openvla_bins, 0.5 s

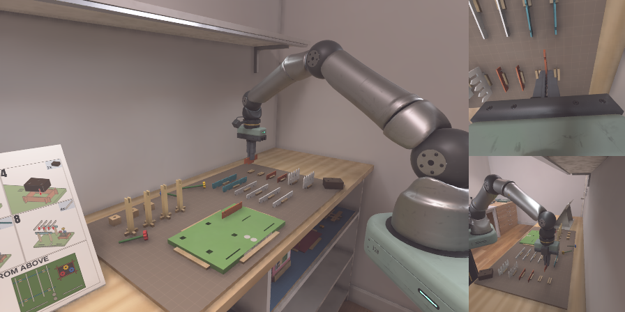R 67 2 1133, 0 96 27, -78 -17 61, 2. Base. Camera 1202, 0 -96 -27

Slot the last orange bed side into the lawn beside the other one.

118 152 25 128 128 128 0 128 128 128
